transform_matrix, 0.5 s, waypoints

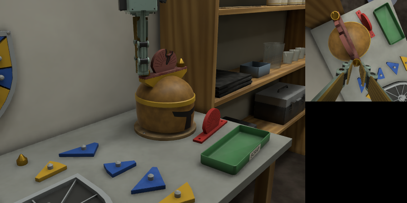R 709 633 239, 0 0 -100, -85 53 0, 25. Camera 49 1241 420, 68 -67 -32, -71 -71 -3
matrix: -0.529 -0.849 0.001 0.709 -0.849 0.529 0.000 0.633 -0.001 -0.001 -1.000 0.239; gripper: 0.025

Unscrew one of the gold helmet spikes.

matrix: 0.260 -0.966 0.001 0.701 -0.966 -0.260 0.001 0.634 -0.001 -0.001 -1.000 0.239; gripper: 0.014
